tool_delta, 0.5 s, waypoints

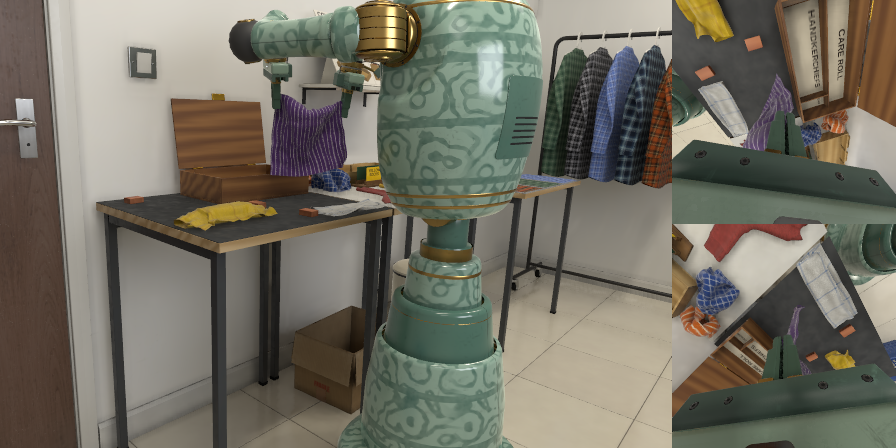R 24 21 1610, -13 99 9, 36 13 -92, 2. L -174 2 1555, 1 98 22, -35 -20 92, 2. Base. Camera 1094, 1 22 98, 100 -4 0

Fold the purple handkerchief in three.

R491493519490463481501 L478495477502501481501 B500500500
